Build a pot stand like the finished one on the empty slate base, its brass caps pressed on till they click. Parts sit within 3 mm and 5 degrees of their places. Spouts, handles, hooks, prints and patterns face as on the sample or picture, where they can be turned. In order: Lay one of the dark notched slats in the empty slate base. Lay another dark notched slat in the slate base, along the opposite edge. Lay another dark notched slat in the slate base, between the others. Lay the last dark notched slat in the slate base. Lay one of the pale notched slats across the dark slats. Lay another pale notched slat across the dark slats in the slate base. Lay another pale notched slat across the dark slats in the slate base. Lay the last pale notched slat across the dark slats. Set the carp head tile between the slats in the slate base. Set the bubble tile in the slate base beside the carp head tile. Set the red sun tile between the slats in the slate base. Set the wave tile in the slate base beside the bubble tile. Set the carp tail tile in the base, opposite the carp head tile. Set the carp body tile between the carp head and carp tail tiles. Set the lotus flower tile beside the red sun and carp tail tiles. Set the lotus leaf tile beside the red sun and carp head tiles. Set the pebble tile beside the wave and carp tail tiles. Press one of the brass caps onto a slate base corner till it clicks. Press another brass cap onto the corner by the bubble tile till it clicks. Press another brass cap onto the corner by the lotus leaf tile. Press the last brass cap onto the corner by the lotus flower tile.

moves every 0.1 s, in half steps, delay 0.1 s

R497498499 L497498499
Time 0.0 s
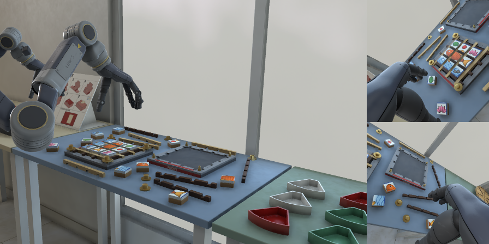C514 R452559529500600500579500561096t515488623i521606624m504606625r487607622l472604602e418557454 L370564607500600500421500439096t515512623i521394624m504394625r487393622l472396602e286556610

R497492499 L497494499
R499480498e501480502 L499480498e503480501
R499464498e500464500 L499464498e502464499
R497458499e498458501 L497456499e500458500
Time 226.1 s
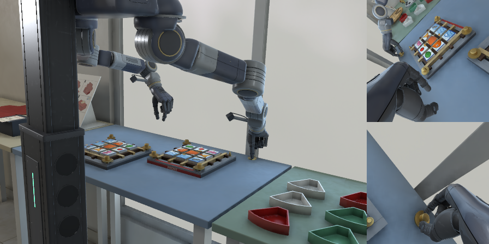C514 R572621617500600500527500596004t515534624i515562625m506544571r490540562l479539557e548534524 L475596662500600500430500572013t515473625i515433625m506456574r490460566l479461559e400527639

R494452496500498500500t501512496i502488496m500500497r500500497l500500498e516460496
R482442492500490500500
R466442485500480500500t501512496m500500497r500501497l500500498
R445454481500466500500
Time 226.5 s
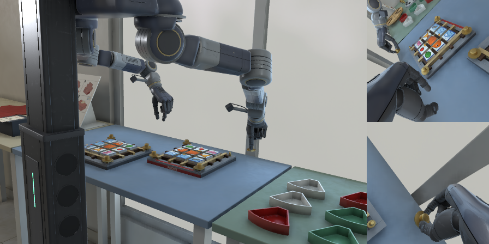C514 R568610616501600500519500598004t515534624i516561625m506544568r490540559l479539554e553525520 L475596662500600500430500572013t515473625i515433625m506456574r490460566l479461559e400527639

R424474476501452502500t501513496m500500497r500501498l500501498 L500498496
R419494474501448502500e505522474
R428510477500454500500m500501497r499501499l500501498
R448518484500468500500
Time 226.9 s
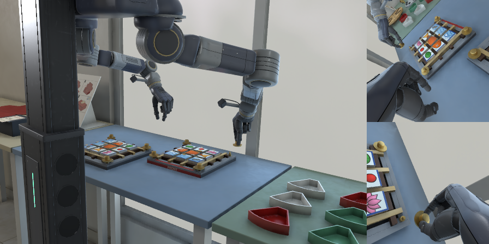C514 R552608611501600500483500599004t515534624i516561625m507544564r490541557l478541552e555527514 L475596662500600500430500572013t515473625i515433625m506456574r490460566l479461559e400527639

R472522489501484502500
R489518494r500501499l500501499
hold
R499500498500500500500
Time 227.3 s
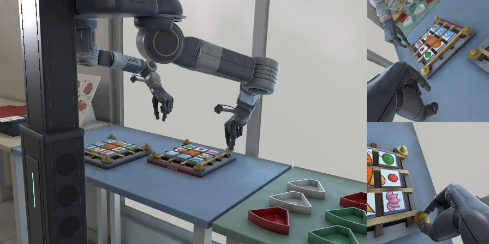C514 R548612610500600501476499597004t515534624i516561625m507545563r490542556l478541551e554531513 L475596662500600500430500572013t515473625i515433625m506456574r490460566l479461559e400527639

hold
hold
R501500497501500502500
R503502497502500506500
R502504495
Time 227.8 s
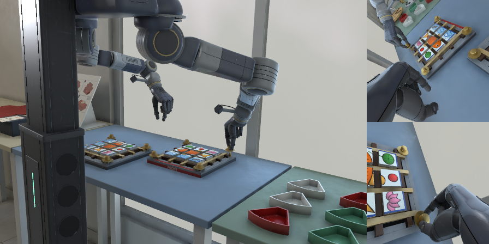C514 R548612611499600501476499597004t515534624i516561625m507545563r490543556l478542551e554532513 L475596662500600500430500572013t515473625i515433625m506456574r490460566l479461559e400527639

R500504496501500502500
R499504498
R499504498
R499504498
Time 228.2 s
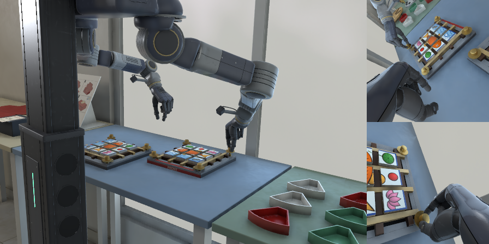C514 R548613610497600501476498597004t515534624i516561625m507545563r490543556l478542551e553534513 L475596662500600500430500572013t515473625i515433625m506456574r490460566l479461559e400527639

R499504496
R499506496
R501506497
R499502498
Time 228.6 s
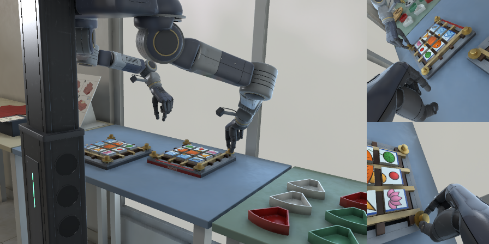C514 R548615610497600501476498597004t515534624i516561625m507545563r490543556l478542551e553535513 L475596662500600500430500572013t515473625i515433625m506456574r490460566l479461559e400527639

hold
Rt501511497i502490497
Rt500509498i501492498
hold
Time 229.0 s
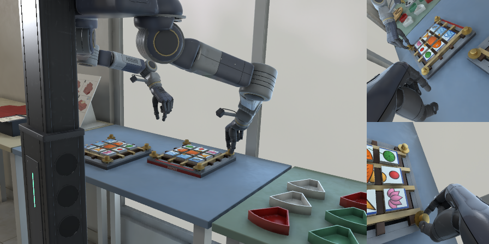C514 R548615610497600501476498597004t515534624i516561625m507545563r490543556l478542551e553536513 L475596662500600500430500572013t515473625i515433625m506456574r490460566l479461559e400527639

R499504498
R499510498
R499516498
R499520498t501511497i502490497
